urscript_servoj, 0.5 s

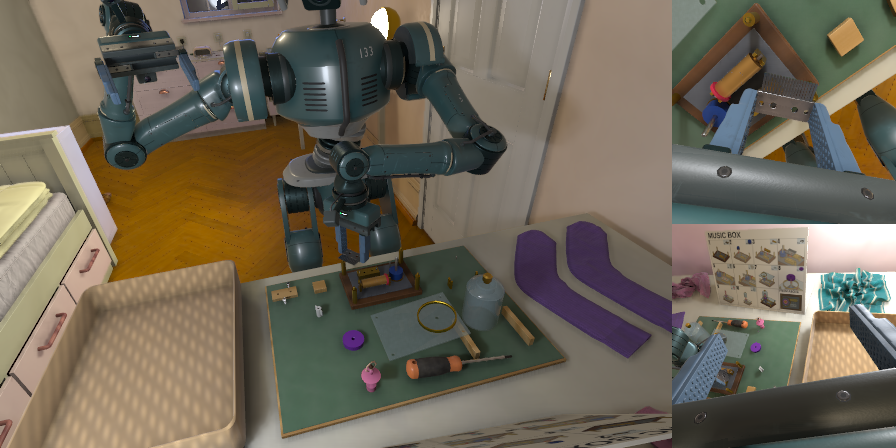R joints -1 66 67 138 -82 91 18, 324 -350 465, 86 28 -43, 32 -95 1, 110. L joints 64 6 -80 96 -115 99 33, 374 -52 102, 1 0 -100, -79 -61 0, 47. Torso joints 407. Base. Camera 993 -201 590, -82 15 -55, 23 97 -7
servoj([-0.0253, 1.1461, 1.1688, 2.4154, -1.4297, 1.5821, 0.3126]) # right
rq_move(0) # right
servoj([1.1191, 0.1103, -1.3905, 1.6785, -2.0149, 1.7277, 0.5721]) # left
rq_move(145) # left
set_torso([0.407])
set_base([0.000, 0.000, 0.0000])

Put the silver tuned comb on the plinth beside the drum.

servoj([-0.0246, 1.1483, 1.1692, 2.4144, -1.4289, 1.5824, 0.3136]) # right
servoj([1.0690, 0.1901, -1.3562, 1.7462, -2.0495, 1.7478, 1.1905]) # left
rq_move(159) # left
